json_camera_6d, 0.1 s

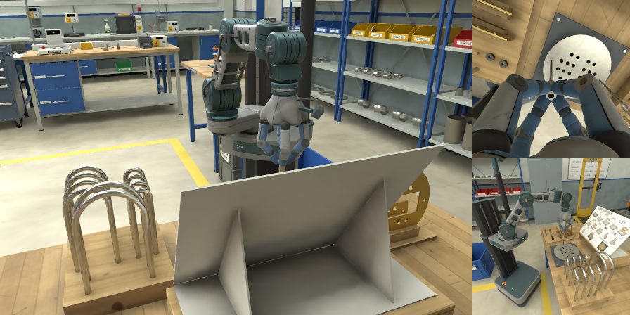R 114 1 932, 2 93 38, -100 0 5, 9, tips 0 -14 156, 14 0 155, 0 14 155, -14 0 155. Base. Camera 561, -2 -93 -37
{"arm": {"position": [0.114, 0.001, 0.932], "rotation": [-0.043, 0.377, -0.925, -0.999, 0.002, 0.048], "gripper": 0.009, "thumb": [0.000, -0.014, 0.156], "index": [0.014, 0.000, 0.155], "middle": [0.000, 0.014, 0.155], "ring": [-0.014, 0.000, 0.155]}, "base": [0.000, 0.000, 0.000]}

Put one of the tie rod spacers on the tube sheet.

{"arm": {"position": [0.114, 0.016, 0.938], "rotation": [-0.042, 0.376, -0.926, -0.999, 0.002, 0.046], "gripper": 0.000, "thumb": [0.000, -0.002, 0.149], "index": [-0.004, 0.000, 0.144], "middle": [0.000, -0.004, 0.144], "ring": [0.004, 0.000, 0.144]}, "base": [0.000, 0.000, 0.000]}
